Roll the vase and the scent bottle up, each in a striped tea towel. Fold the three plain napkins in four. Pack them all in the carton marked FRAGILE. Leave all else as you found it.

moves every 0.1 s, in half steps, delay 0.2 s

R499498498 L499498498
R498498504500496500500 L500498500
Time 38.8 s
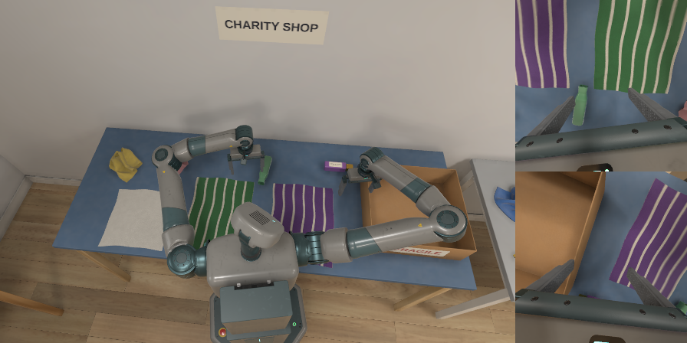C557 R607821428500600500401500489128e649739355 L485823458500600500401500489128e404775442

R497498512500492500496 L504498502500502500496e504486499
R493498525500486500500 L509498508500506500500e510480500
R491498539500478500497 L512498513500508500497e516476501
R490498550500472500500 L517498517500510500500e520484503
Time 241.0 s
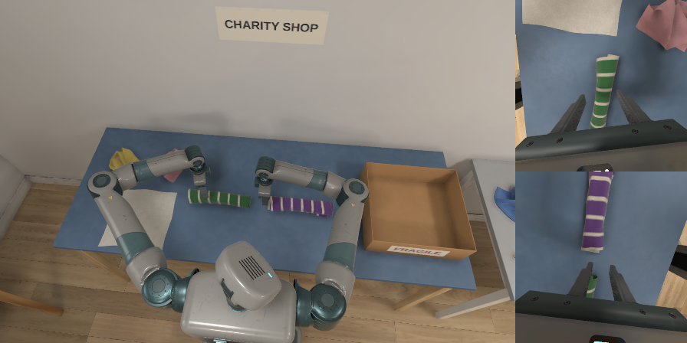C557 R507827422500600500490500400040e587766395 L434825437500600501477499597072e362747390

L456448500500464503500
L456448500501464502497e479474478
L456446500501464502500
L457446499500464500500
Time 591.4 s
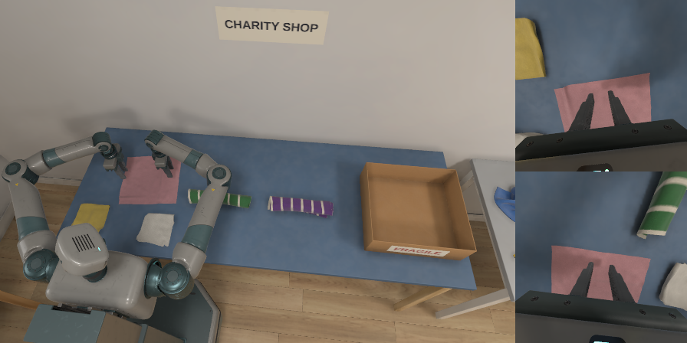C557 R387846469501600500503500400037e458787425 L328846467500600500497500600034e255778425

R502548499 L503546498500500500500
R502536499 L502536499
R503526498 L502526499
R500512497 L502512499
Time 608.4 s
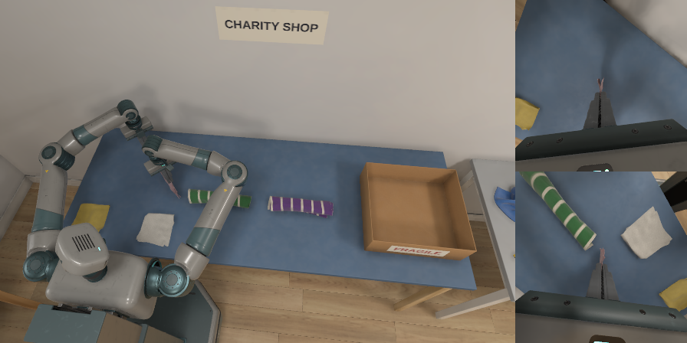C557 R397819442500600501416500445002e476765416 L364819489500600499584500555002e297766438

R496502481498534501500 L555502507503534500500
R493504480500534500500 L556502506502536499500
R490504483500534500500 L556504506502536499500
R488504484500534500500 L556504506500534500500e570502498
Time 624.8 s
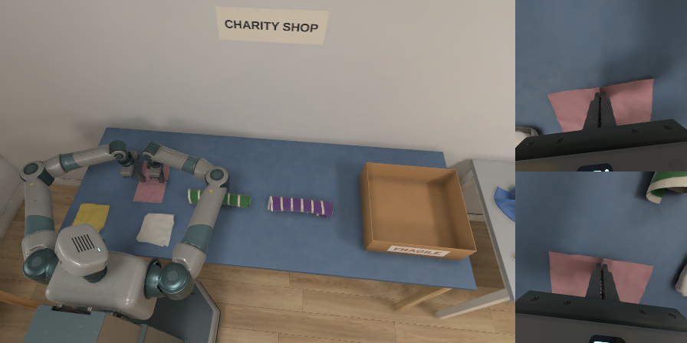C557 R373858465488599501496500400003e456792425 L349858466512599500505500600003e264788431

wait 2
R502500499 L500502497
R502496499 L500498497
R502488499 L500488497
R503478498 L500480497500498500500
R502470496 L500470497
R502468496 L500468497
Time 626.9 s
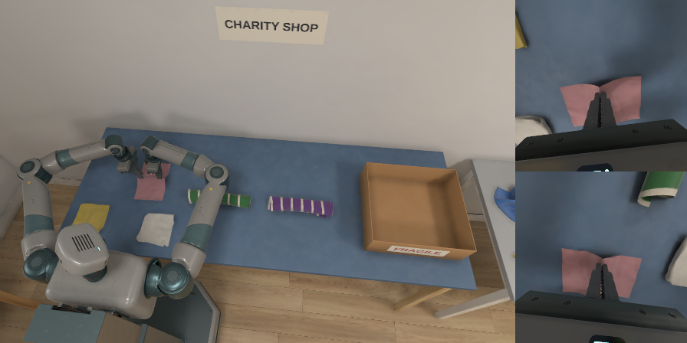C557 R373848465488599500495499400003e456786425 L349848466512599499504501600003e264783431

R500446497 L502446499
R500444497e494466499 L502444499e508466501
R500446497 L500444497
R501444492 L500442493
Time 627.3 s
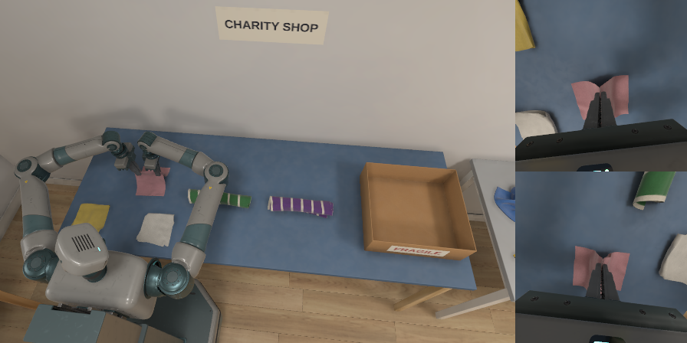C557 R373839465488599501496500400003e456782425 L349839466512599500504500600003e264779430

R499442486500502500500 L499442486501502502500
R499444476 L498444477
R498448467 L497450470500502500500
R497462460500502500500 L497462462
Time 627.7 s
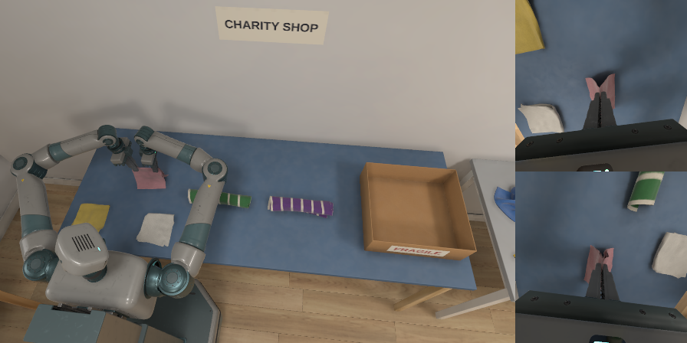C557 R373828464488599501495500400003e456774425 L349828465512599500505499600003e264771430

R496476458 L496476458498502501500
R496490454500502500500 L496488454498504501500
R495496446500502500500e512496496 L495494449
R494496442500504500500e508492497 L494496445
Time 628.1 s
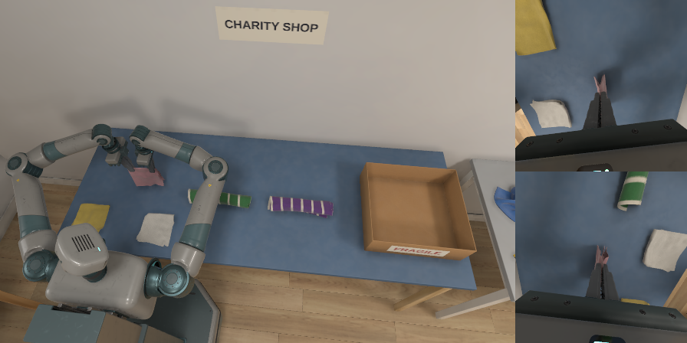C557 R372822457488599501494501400003e457771424 L348822458512599500506499600003e262769428

R492496439e508494497 L492496442500502500500
R492496439e508496497 L493498440
R493498440498502501500 L494500442500504500500
R496502444 L496502444
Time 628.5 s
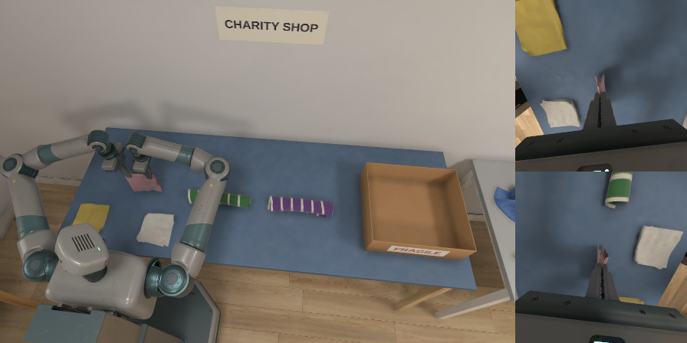C557 R371821447488599502492501400003e459770423 L347821449512599500508499600003e258768426

R496506444 L495504446e487500492
R495508446 L495508446e487498492
R495510449 L496510451
R497510460499502498500 L496510461
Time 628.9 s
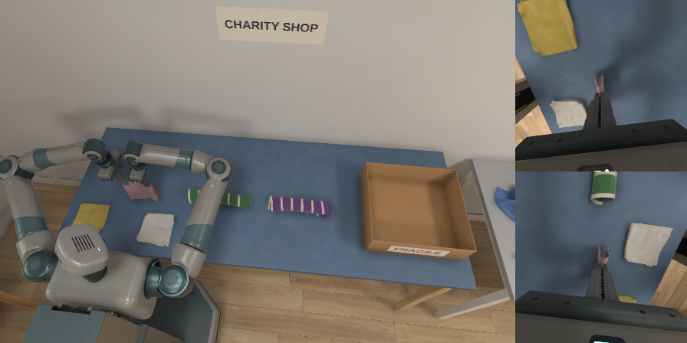C557 R369822437488599502491501400003e460769423 L346822439512599500509499600003e255768424

R499508468 L499506471
L500504483
hold
hold
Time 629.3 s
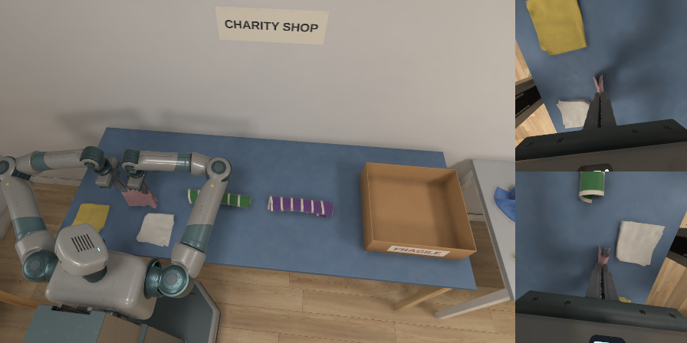C557 R369824430489599502490501400003e460770423 L345824432512599500509499600003e253768423

L500498497500502500500
hold
hold
hold
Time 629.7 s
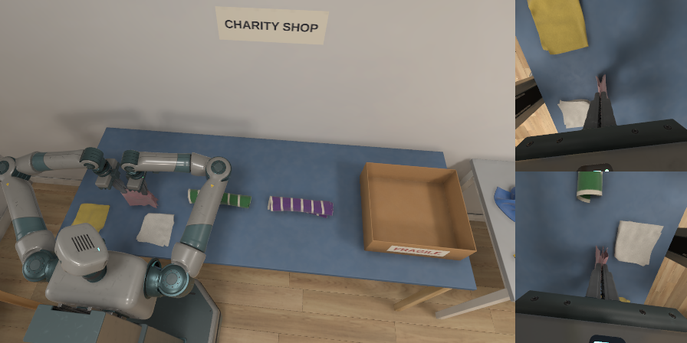C557 R369824430489599501490500400003e460770423 L345824432512599499509499600003e253769423

hold
hold
hold
hold
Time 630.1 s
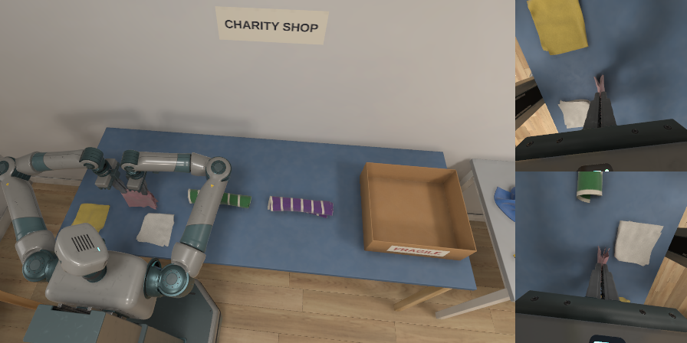C557 R369824430489599501490500400003e460770423 L345824432512599499510499600003e253769423

hold
hold
hold
hold
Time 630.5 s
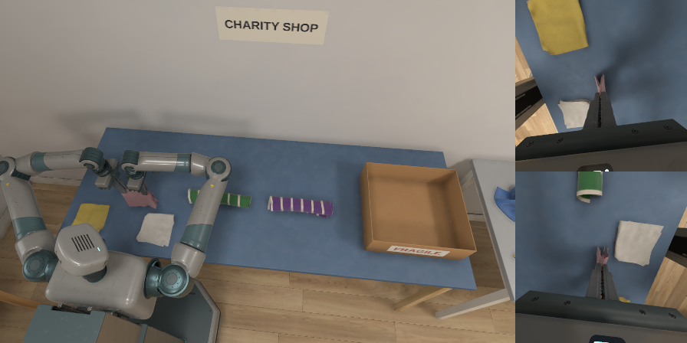C557 R369824430489599501490500400003e460770423 L345824432512599499510499600003e253769423

hold
hold
hold
hold
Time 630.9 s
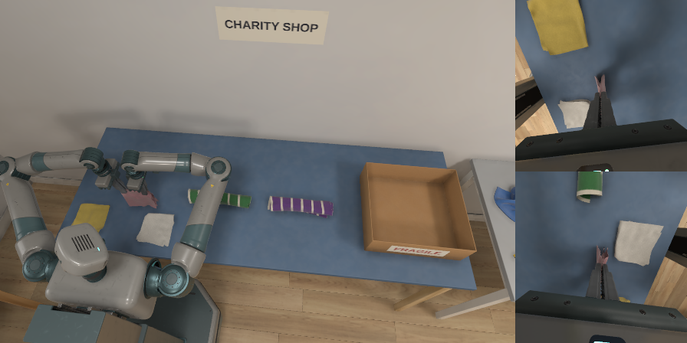C557 R369824430489599501490500400003e460770423 L345824432512599499510499600003e253769423

hold
hold
R502500503498500501500 L504500505498500501500
R504504512 L504502512496500501500
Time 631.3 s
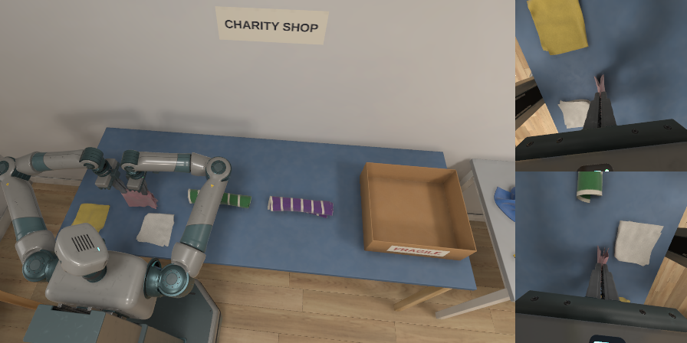C557 R369824430489599501490500400003e460770423 L345824432512599499510499600003e253769423

R505508524494500502500 L505508524493500500500
R504512532491500502500 L504512532493500500500
R503516538490500503500 L506516538491500502500
R504520539490500503500 L505518541491500502500
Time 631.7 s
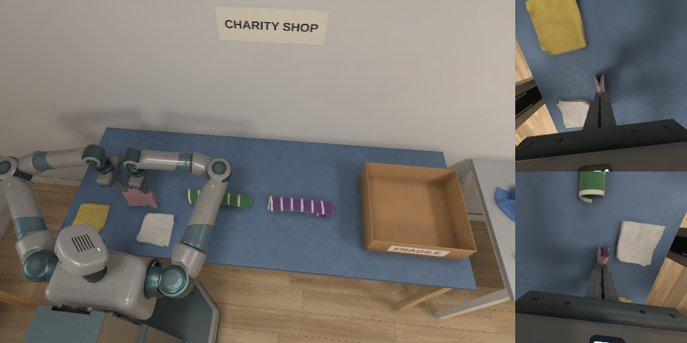C557 R369826433488599498490497401003e460772423 L345826436512599495510504599003e255770425

R505522541490500503500 L507522540488500501500
R506524538490500503500 L506524538488500501500
R505526536488500501500 L505526536488500501500
R505530534488500501500 L503528535488500501500
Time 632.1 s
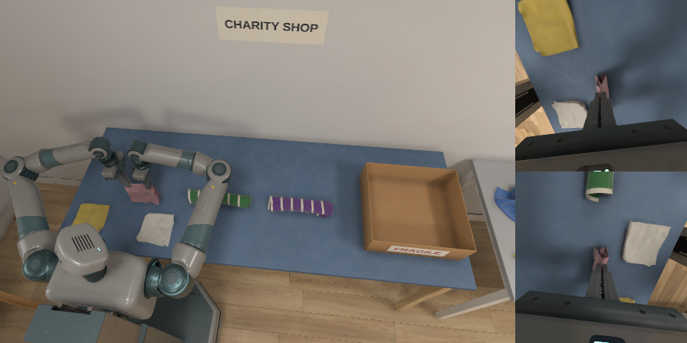C557 R370830441486599490491489401003e459777424 L346830444511599488510511599003e258774427

R505532534488500501500 L505530534488500501500
R507534532488500501500 L504534532487500502500e529518516
R505534531488500501500 L504534532487500502500
R504534532487500502500 L504534532487500502500
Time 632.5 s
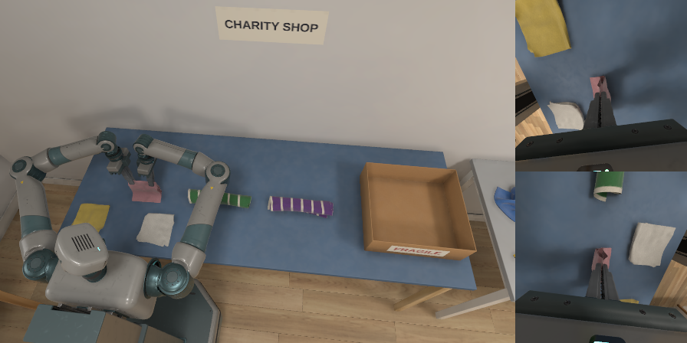C557 R370836448486597482491481402003e457782425 L347836450510597479510520598003e262778430

R505532534486500501500 L505532534487500502500
R505532534484500502500 L505532534486500501500
R505532534484500502500e468518507 L504530532484500502500
R505530534484502502500e460518507 L504530532484498502500
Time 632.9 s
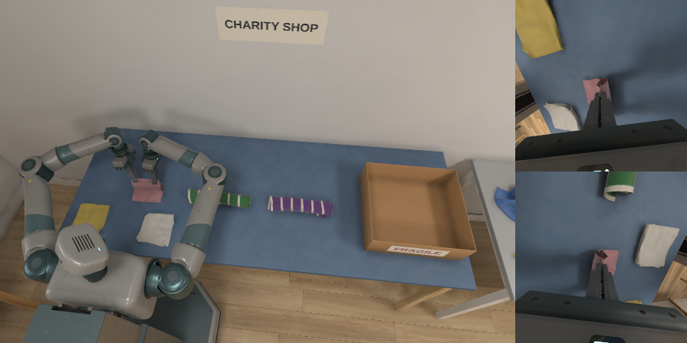C557 R371842454485595473491471405003e452788426 L347842457509595470510529595003e268782433

R504528532484502502500 L505530534484500502500
R505528534484500502500 L505526534484500502500
R505530534486500501500 L505530534484500502500
R505526536486500501500 L506526535485500503500
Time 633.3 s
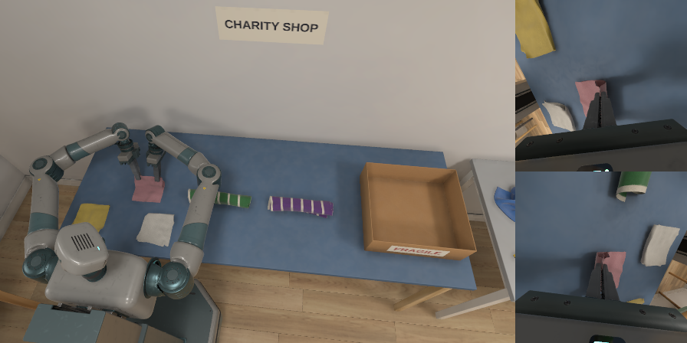C557 R372848461483591462491461408003e445791428 L348848463509591460509539591003e276786436

R505522536487500500500 L505522536487500502500
R505518534490500500500 L505518534490500503500
R505514526493500500500 L503514528494500502500
R503510518496500501500 L503510518496500501500
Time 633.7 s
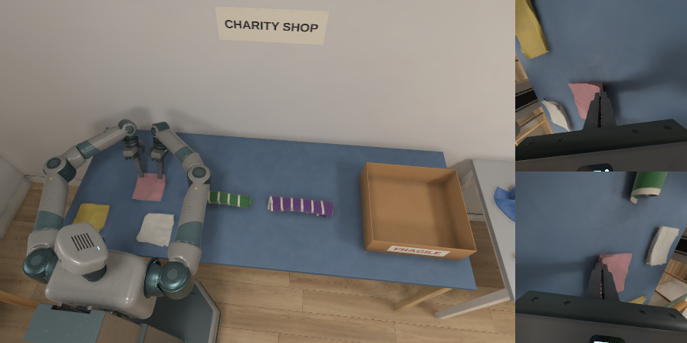C557 R372852467483587455492453412003e436793429 L349852469508587452509547588003e285789438

L502504509
hold
hold
hold
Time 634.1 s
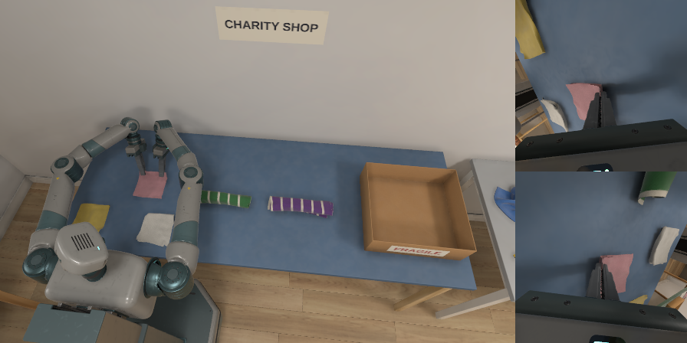C557 R372854471482586452492450414003e427794429 L349854473508586449509550586003e291791439

R503498498500500500519 L500498497500500500519
hold
R500498497
hold
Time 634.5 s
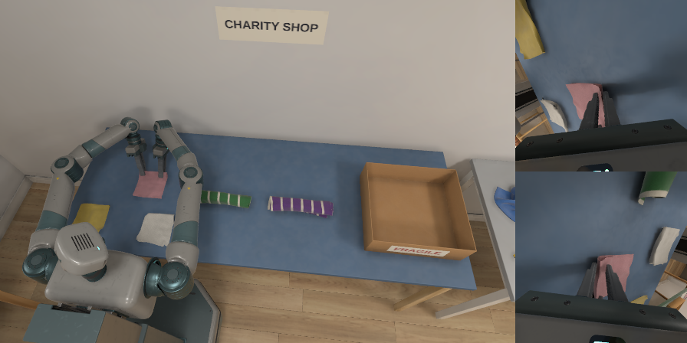C557 R373854471483586452492450414022e427794429 L349854473508586449509550586022e291791439

hold
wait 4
R504498495
hold
hold
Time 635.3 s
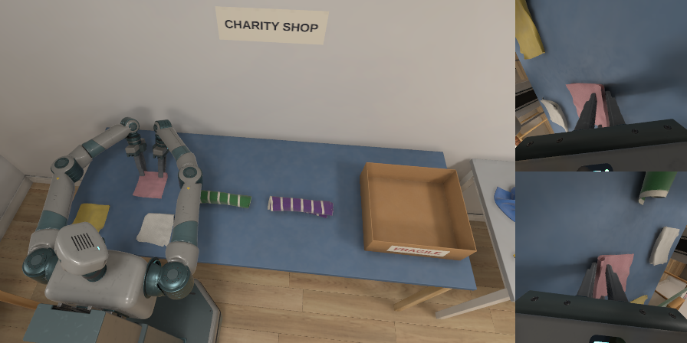C557 R373854471483586452492450414022e427794429 L349854473508586449509550586022e291791439

hold
R501490504503500500500 L502492506503500500500
R502480513506500498500 L503482515506500501500
R503466518512500499500 L503468520513500500500
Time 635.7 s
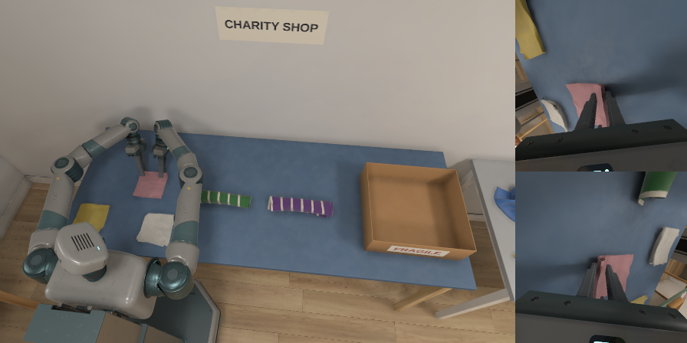C557 R373854471482586452492450414022e427794429 L349854473508586450509550586022e292791439

R505456516518500497504 L501456519519500499505
R506442508526500495500 L499440508528500497500
R505434496532500496503 L499432498533500498508
R505436486535500497500e584454493 L499436488533500498500e438452484
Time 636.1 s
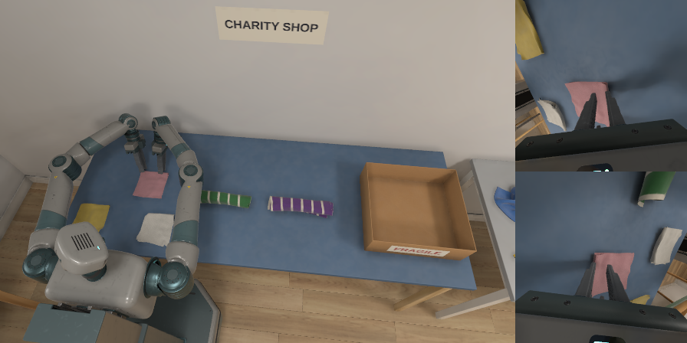C557 R373847475484591461491459409026e431788429 L349847477508591459509540591027e288786439

R506446478532500499503e576458491 L501446482530500497500e445458483
R509456468524500499500 L505458469525500497500
R514464458519500499503 L509464458520500497505
R518468447517500500500 L515468447518500497500
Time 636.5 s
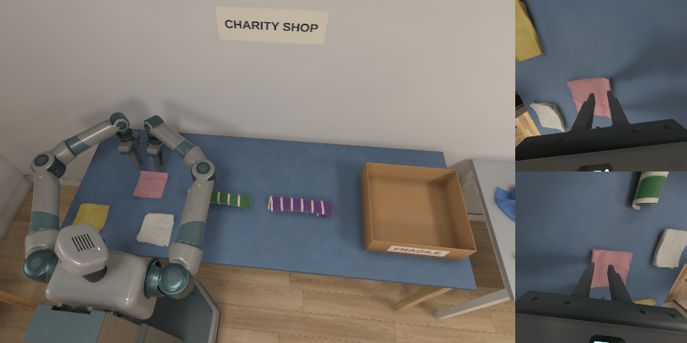C557 R374838472486597479491478403032e443782428 L349838475509597476509523597030e279779436

R524470438517500500500 L519470439516500498500
R528476430514500499500 L520474433516500498500
R527480428514500499505 L522478429516500498505
R527486428514500499500 L521484430515500497500e483482490
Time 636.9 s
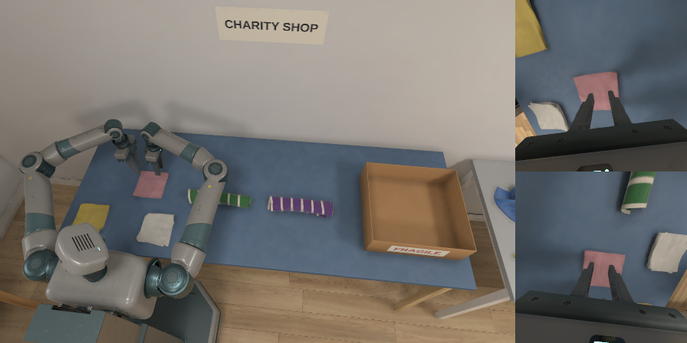C557 R377832463487599491490490401035e456778425 L351832466510599488509511599035e271775433

R525488429514500499500 L521490430513500498500
R524494432509500498500e547488480 L519494431509500498500
R524498432 L519498431
R523500433 L520500433
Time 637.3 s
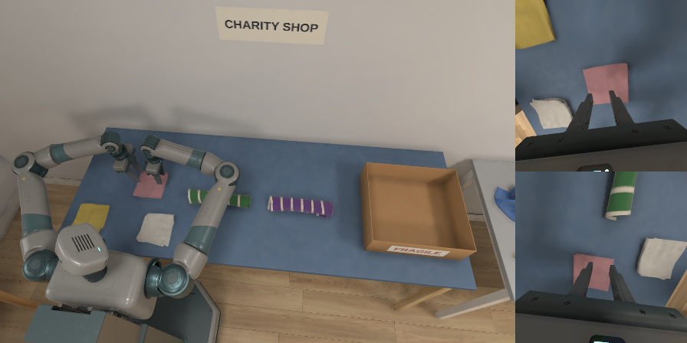C557 R382830449488599502490500401040e470775420 L356830452511599499509500600040e266771431

R522502432497498500504 L520502433498502501504
R522504432 L522502432
R522506432500500500500 L522504432
R522508432 L522508432499500498500
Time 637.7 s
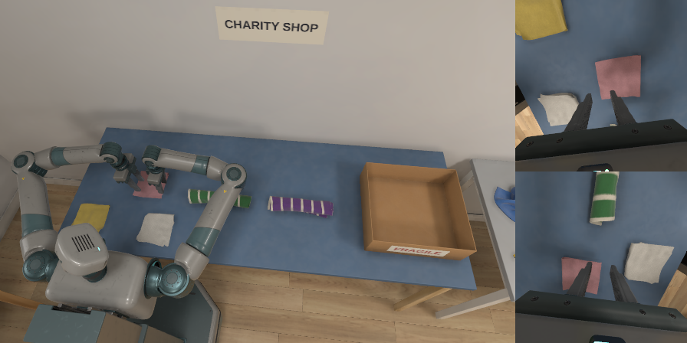C557 R386830437488599502490500400044e476774417 L359830440511599500510499600044e268770431

R522510432 L522512432
R521512435 L521514435e520498507
R519514441 L518514440500500500503
R516514451 L514512452
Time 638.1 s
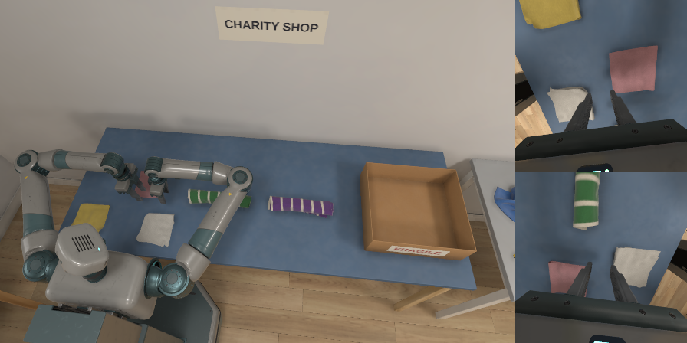C557 R390832426488599503490501401044e481775415 L363832429512599500510499600044e270770432

R510512463 L513510463
R506506478 L506506478
hold
hold
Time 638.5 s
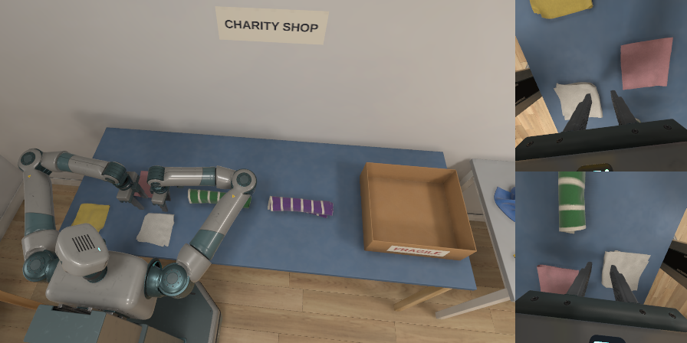C557 R393835418488599502490501401044e485776413 L366835421512599500510499600047e274769434

hold
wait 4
R497500500 L500500500
hold
hold
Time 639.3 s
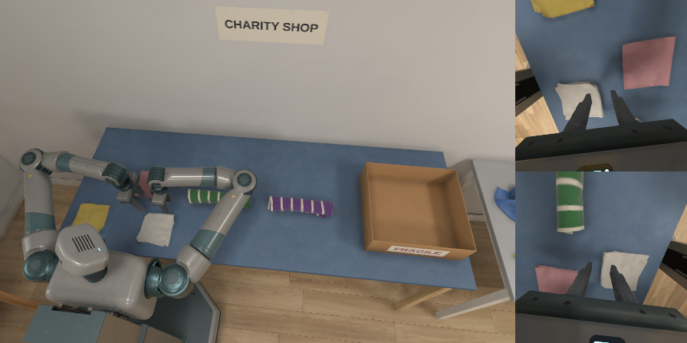C557 R393835418488599502490501400044e485776413 L365835421512599499510499600047e274769434

hold
R498504494 L501504492
R497512490497498500500 L502512486497498500497
R495524484 L506526478
R495534479496496501497 L507536472496498501497
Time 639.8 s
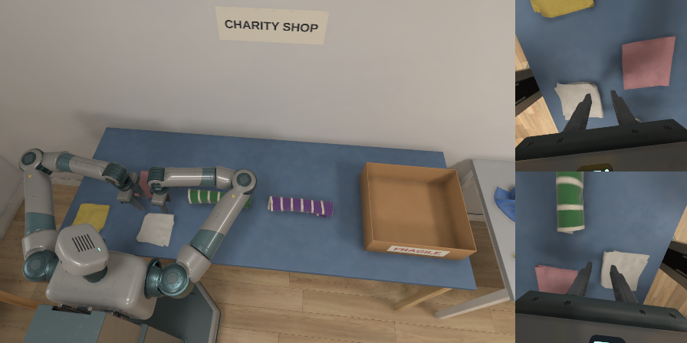C557 R392835417488599502490500400044e484777413 L366835420512599499510499600047e274770434

R496542478e501528502 L509542471496496501500
R496548478496496501500e501532502 L507546475
R498550484e503532500 L506550481497496500500
R496552488496498501500 L502552486497498500500
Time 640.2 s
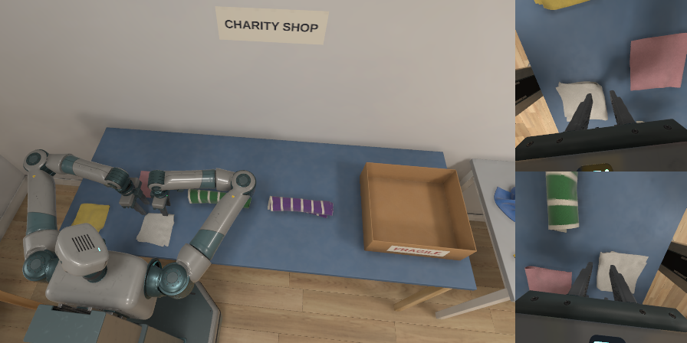C557 R392842414488599499492498400041e484782414 L367842416511599497508502600042e277775435

R498550494 L501550492497498500500
R499546496 L499546496497500500497
R500538497500498500500 L499536498
R500526497 L499526498
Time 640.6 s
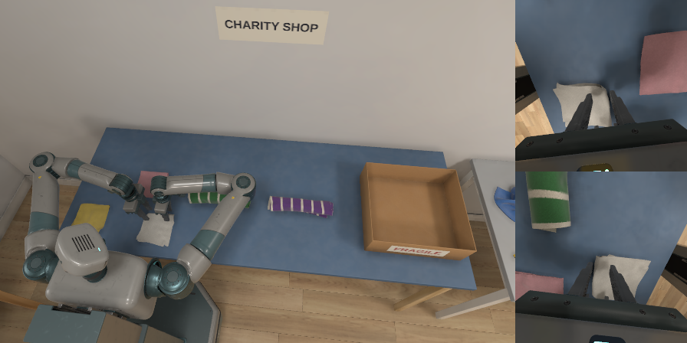C557 R391852413488599496493496400041e484788414 L367852414511599495506504600042e277782436

R500514500500500500500 L500514497
L500506497
hold
R500500497
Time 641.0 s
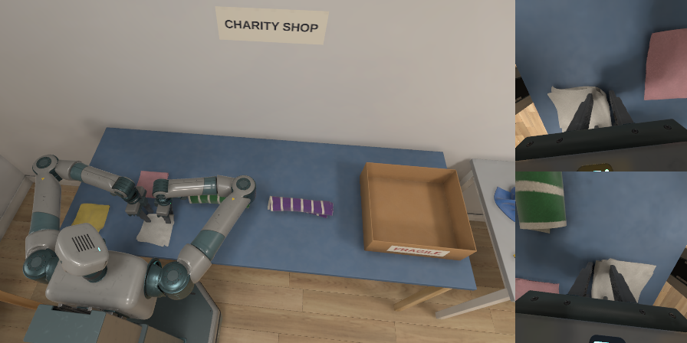C557 R391856413488599496494495400041e484791414 L367856414511599495506505600039e277784436

hold
hold
R499498498
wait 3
L499500498
R499502498 L499502498
R499504498 L500504497
R499504498 L502504499
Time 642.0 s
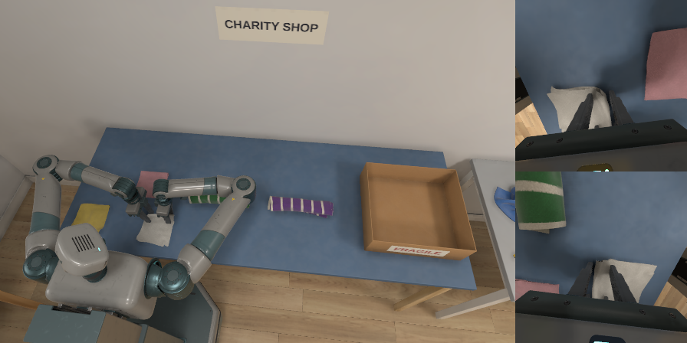C557 R391856413488599496494495400041e484791414 L367857414511599495506505600039e277785436

R499502498500500500489 L502504499500500500491
hold
R500500497
R500502497
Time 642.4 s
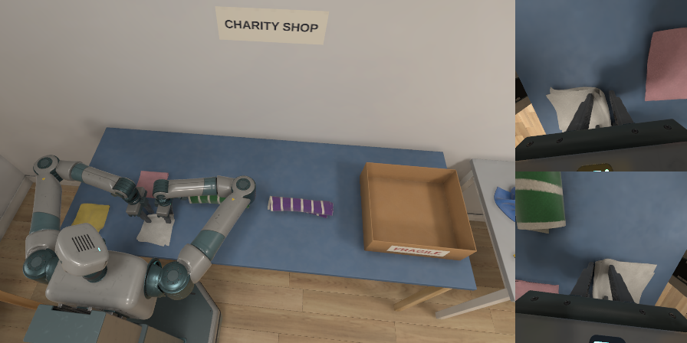C557 R391857413488599496494495400030e484792414 L368857414511599495506505600030e278785436

R500502497500500500490 L500500497500500500490
R499502498
R499502498 L499502498
L499502498
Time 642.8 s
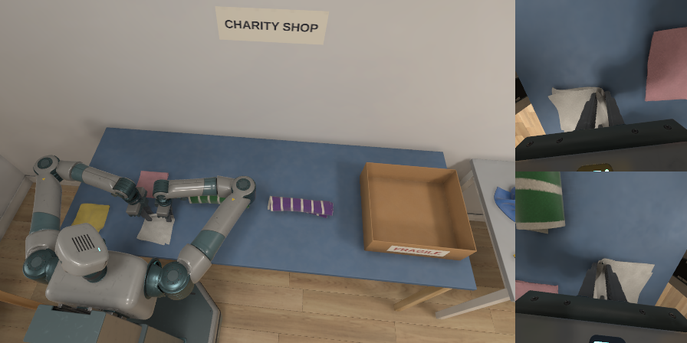C557 R391858413488599496494495400020e484792414 L368858414511599495506505600020e278785436

hold
R499504498 L500504497
hold
hold
hold
R499502498
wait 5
R499504498
hold
hold
R499502498
hold
hold
hold
R499504498
hold
hold
R499502498
hold
hold
R499504498
hold
hold
R499502498
hold
hold
R499504498
hold
hold
hold
R499502498
hold
hold
R499504498
hold
hold
hold
R499502498
hold
hold
R499504498
hold
R499502498501500502490 L499504498500500500490
hold
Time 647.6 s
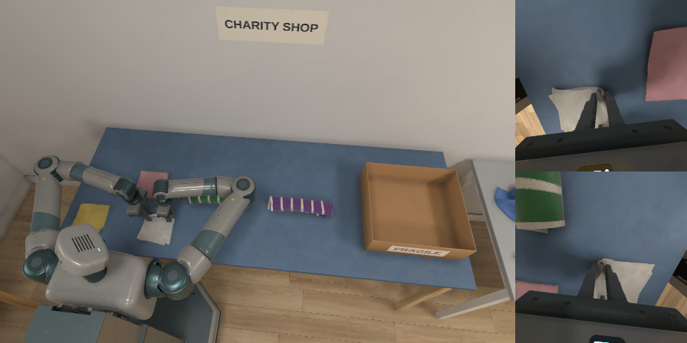C557 R391858413488599496494495400020e484792414 L368858414511599495506505600020e278785436

R500504497
R500504497
R500504497500500500495 L500506497500500500494
R500504497500500500495 L500506497500500500494
